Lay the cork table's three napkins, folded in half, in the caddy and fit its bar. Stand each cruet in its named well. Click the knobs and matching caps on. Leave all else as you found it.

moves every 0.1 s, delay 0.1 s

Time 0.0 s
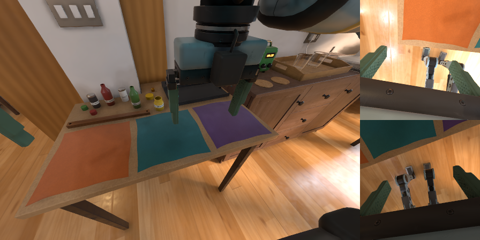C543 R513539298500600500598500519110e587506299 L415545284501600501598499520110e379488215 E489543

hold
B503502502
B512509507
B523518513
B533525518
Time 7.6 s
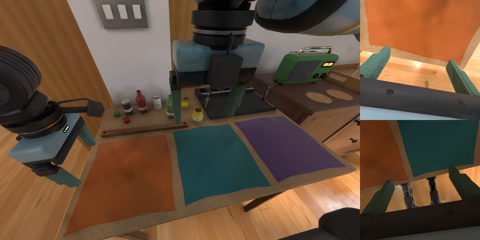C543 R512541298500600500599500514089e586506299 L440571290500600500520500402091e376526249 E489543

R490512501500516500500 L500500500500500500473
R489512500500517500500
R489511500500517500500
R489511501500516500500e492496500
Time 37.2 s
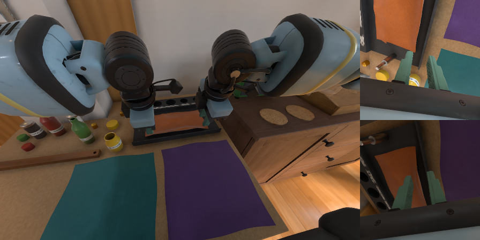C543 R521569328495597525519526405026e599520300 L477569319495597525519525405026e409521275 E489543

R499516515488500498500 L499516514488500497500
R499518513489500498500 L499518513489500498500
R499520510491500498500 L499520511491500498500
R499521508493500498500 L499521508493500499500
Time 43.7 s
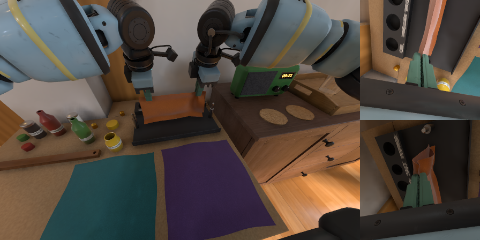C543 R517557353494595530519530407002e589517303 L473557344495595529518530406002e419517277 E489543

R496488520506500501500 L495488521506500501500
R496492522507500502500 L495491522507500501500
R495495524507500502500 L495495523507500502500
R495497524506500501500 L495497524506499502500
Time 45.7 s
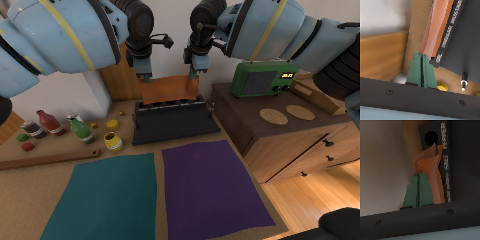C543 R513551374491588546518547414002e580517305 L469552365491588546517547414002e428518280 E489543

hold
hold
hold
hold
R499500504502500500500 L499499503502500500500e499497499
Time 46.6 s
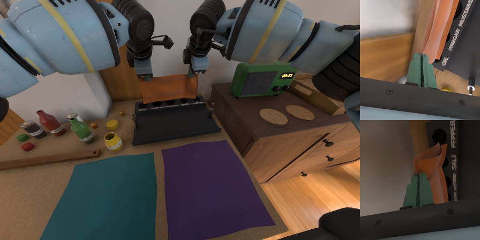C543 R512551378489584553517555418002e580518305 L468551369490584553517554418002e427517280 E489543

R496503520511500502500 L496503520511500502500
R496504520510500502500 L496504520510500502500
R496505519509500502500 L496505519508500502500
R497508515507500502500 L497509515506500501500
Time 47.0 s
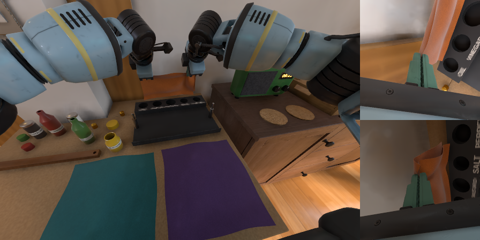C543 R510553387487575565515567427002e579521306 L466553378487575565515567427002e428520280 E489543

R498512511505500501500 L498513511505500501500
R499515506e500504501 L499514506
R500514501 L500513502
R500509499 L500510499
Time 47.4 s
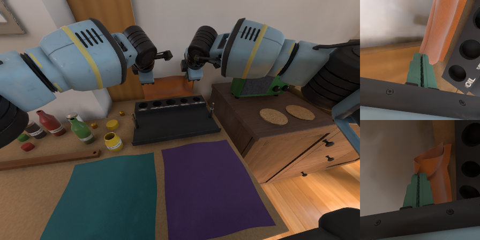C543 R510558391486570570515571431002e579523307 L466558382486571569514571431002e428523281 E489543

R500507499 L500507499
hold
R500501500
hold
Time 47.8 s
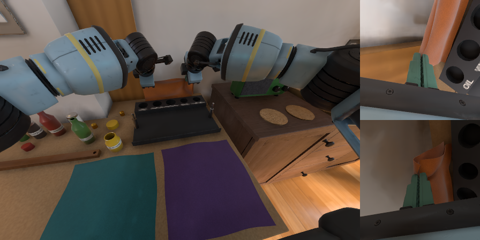C543 R510561391486570570515571431002e579524307 L466561382486571569514571431002e427525281 E489543

hold
hold
hold
hold
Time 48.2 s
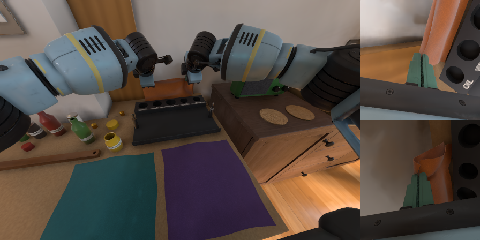C543 R510561391486570570514571431002e579525307 L466561382486571569514571431002e427525281 E489543

hold
hold
hold
R501501496 L501501496
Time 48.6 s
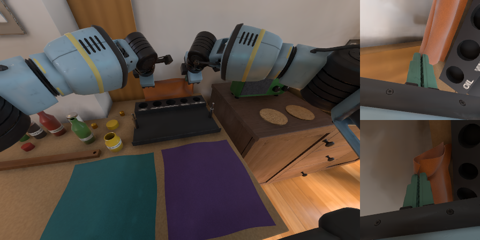C543 R510561391486570570514571431002e579525307 L466561382486571569514571431002e427525281 E489543

R502502492 L502503492
R503504488499500500500 L502504488e490496497
R503505485 L502505485499500500500e489494496
R503506483498500500500 L503505483498500499500
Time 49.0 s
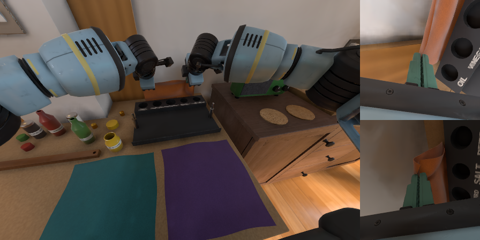C543 R510562386486571569515570430002e582524306 L467562378486571569514571431002e425524281 E489543

R504505483498500500500 L503505482497500499500
R504506482497500499500 L503506482497500500500
R504506483496500499500 L503506483496500500500
R503506483496500499500 L503506483496500499500
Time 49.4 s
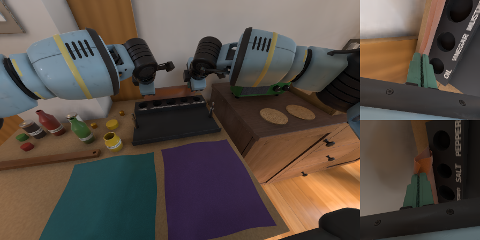C543 R512564379487573567515568428002e586524305 L468564370487574566514568428002e420523279 E489543

R504506482495500499500 L503507482496500499500
R504506482495500499500 L503507482495500499500
R504507483496500499500 L504507483495500499500
R504508483496500499500 L504507483496500499500
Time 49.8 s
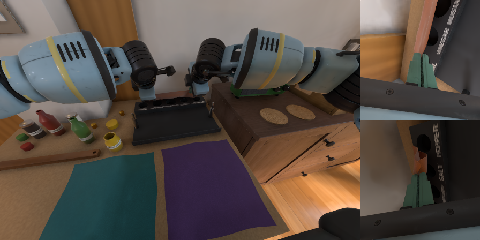C543 R513567371487578562516563424002e590524304 L470567362488578561515563423002e417523278 E489543

R504507483496500499500e506498498 L503507483496500500500
R503506482496500499500e505497498 L502507483496499500500
R503507482496501499500e506498498 L503507482496500499500
R504509483496501499500e506501499 L503508482496500499500
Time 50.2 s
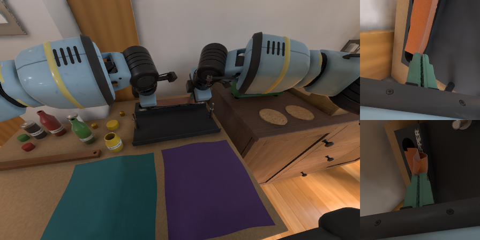C543 R515570364489581557517558420002e592525304 L471571355489581557516558420002e415523278 E489543

R504508484497500499500e506501499 L503508483497500500500
R504507484497500499500e506501499 L503508484497500500500
R504507483497500500500e506501499 L503508484497500499500
R503509483497500500500e507502498 L503508484497500499500
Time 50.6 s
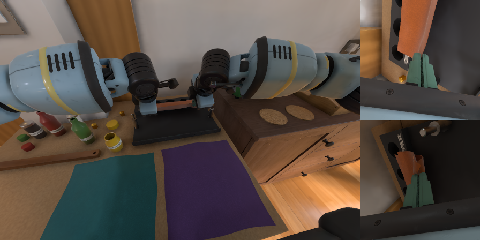C543 R516573356489584553517554418002e595525303 L473574347490584553516554418002e413524277 E489543

R504509484497500499500e505501499 L503508483497500500500
R504509484497500499500 L503509484497500500500
R503509484 L503510484
R503510485 L503509485
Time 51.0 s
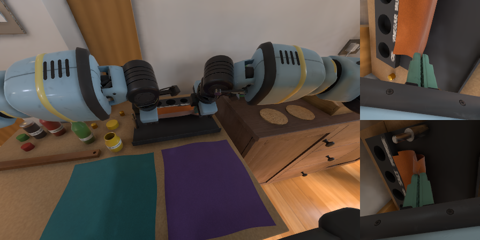C543 R518577349490586550517551416002e597525302 L474577340491586550517551416002e411525277 E489543

R504510485 L503509485499500500500e498499499
R504510485499500500500 L503510485
R503509486 L502509485
R503509487 L502509487
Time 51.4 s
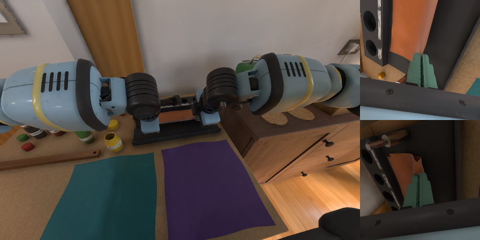C543 R519581343490586549517551415002e600527301 L475582334491587549517550415002e410525276 E489543

R502508489 L502508490
R502505493 L501506492
R501503495 L500504495
R501502497 L500502498
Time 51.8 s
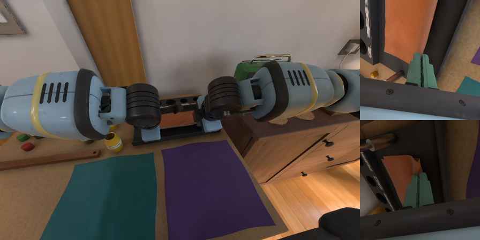C543 R520584339490586549517550415002e601529301 L476584329491587549517550415002e409527276 E489543

hold
hold
hold
R500500499500500499516 L500500498500499500516
R501501498 L500501497
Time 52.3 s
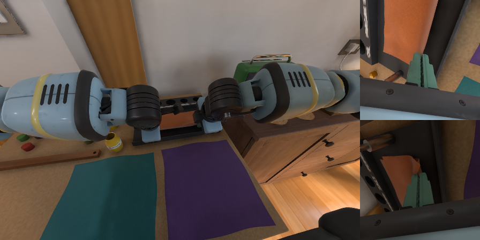C543 R520585338490586549517550415002e602529301 L476585329491587549517550415002e409527276 E489543

R500501498500500500500
hold
R500500500
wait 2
R500495498 L501495497
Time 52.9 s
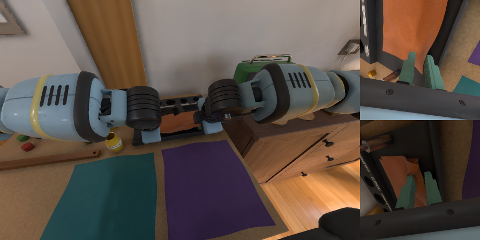C543 R520585338490586549517550415018e602529301 L476585329490587549518550415018e409527276 E489543

R501491495 L501491494
R502485491 L501485491
R502482488e503488496 L502482489e498495498
R502480487499500500500e503486495 L502480487499500500500e498486497
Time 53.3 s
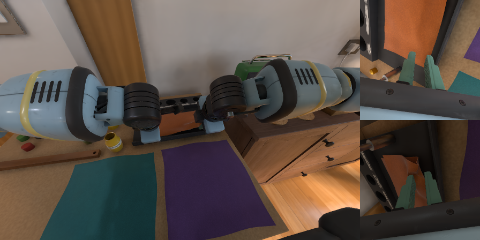C543 R521581335490586549517550415018e603527300 L477581326491587549517550415018e409525276 E489543

R501481486497500499500 L501481486497500500500e499483495
R500482484495500499500 L500482485496500499500e499485495
R499482485494500499500 L500483484494500499500e496489495
R499485486494500499500 L499485485493500499500e496493496
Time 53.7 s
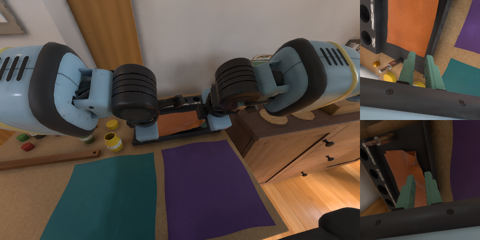C543 R521573329491588546518547414018e603522298 L477573320491588546518547414018e408519274 E489543

R499488488494500498500 L499488488494500499500
R499491491495500499500 L499491492495500499500
R499494493497500499500 L499494494
L499497497498500500500
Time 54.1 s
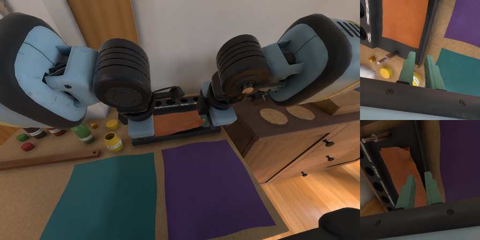C543 R521567324492592538519539410018e602518298 L477567315493592538518539410018e407517272 E489543

R500499499499500500500
L500500500
hold
R500501500500500500482
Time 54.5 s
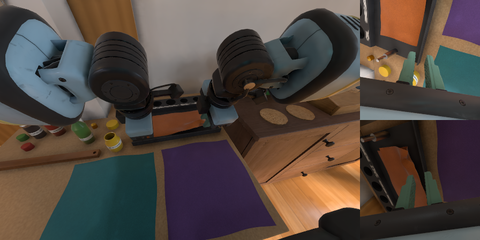C543 R521566323492593537519538409018e602518298 L477566314493593537518537409018e407516272 E489543

R500501503
R501501507
R502501511499500500500
R503502514
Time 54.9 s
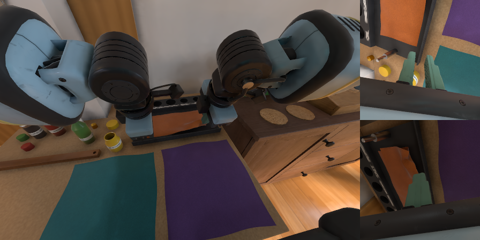C543 R521567324492593537519538409000e602518298 L477566314493593537518537409018e407516272 E489543

R503503515499500499500
R503504515499500499500
R502505514499500500500
R502506514499500500500
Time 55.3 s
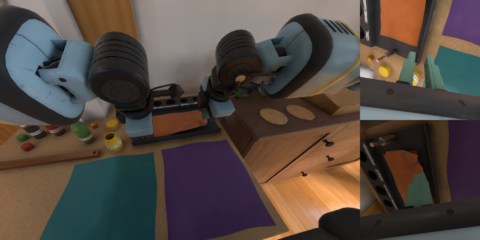C543 R522568331493593535519536409000e602520298 L477566314493593537518537409018e407516272 E489543

R502507514
R502508514
R501509513
R500510512
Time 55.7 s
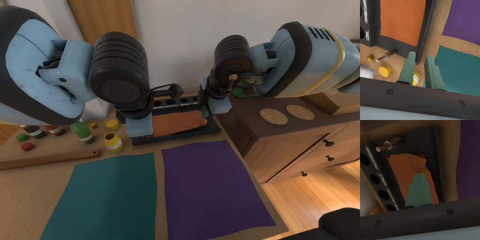C543 R523571337493594534519535408000e601522299 L477566314493593537518537409018e407516272 E489543

R500511511e497503502
R500512510e497503502
R500512508e499505502
R501514506e500506502
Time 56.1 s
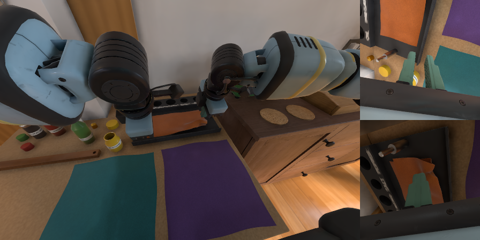C543 R523575341493594534519535408000e600524300 L477566314493593537518537409018e407516272 E489543

R501514501
R501515496
R501513493
R502513491
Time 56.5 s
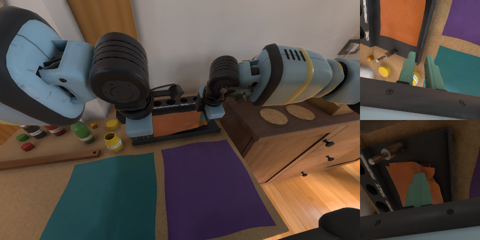C543 R523582342493594534519535408000e601527301 L477567314493593537518537409018e407516272 E489543

R502511491
R502508492
R501505494
R501503495
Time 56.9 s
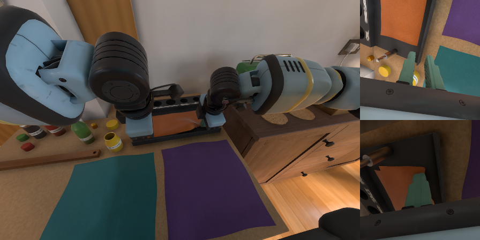C543 R524586339493594534519535408000e602529300 L477566314493593537518537409018e407516272 E489543

hold
hold
hold
R500495500
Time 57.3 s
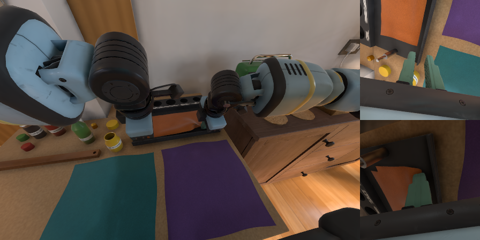C543 R525587337493594534519535408000e603529300 L477566314493593537518537409018e407516272 E489543

R500489499
R501483497
R502479495499500500500
R503478492
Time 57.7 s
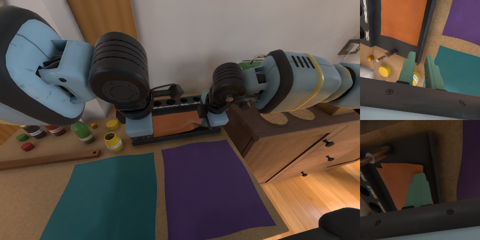C543 R525582336493594534519535408000e603527300 L477566314493593537518537409018e407516272 E489543

R504479489498500500500
R506482485497500499500e505487494
R507483483497500499500
R507487484497500499500
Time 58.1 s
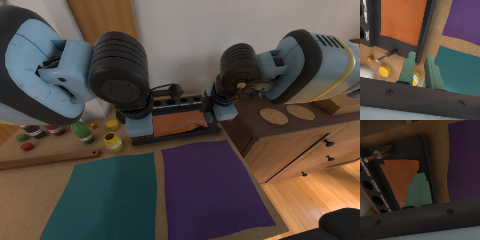C543 R527573331494595531519532407000e605523297 L477566314493593537518537409018e407516272 E489543

R506491486497500499500
R505494489
R504496492
R502498496499500500500
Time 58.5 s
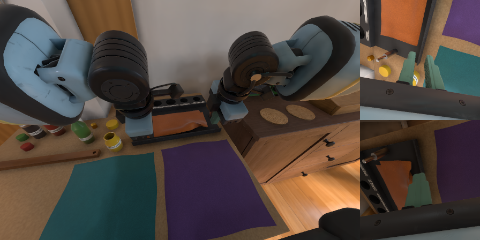C543 R529569325495596528519529406000e608520295 L477566314493593537518537409018e407516272 E489543

hold
hold
hold
R498501504499500498500
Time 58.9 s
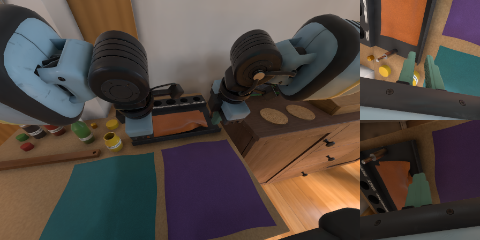C543 R530569325495596528519528406000e608520295 L477566314493593537518537409018e407516272 E489543

R497501509498500497500
R495502514497500495500
R494503517496501493500
R493504519495501493500
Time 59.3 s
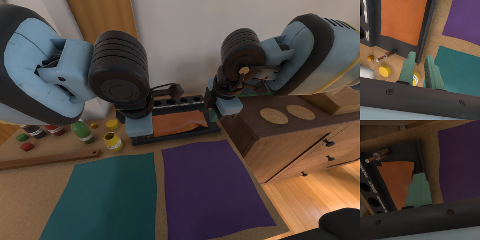C543 R528569329500597524521523405000e604520297 L477566314493593537518537409018e407516272 E489543

R494504520496500493500
R495505520496500494500
R496505521496501494500
R496505521497501494500
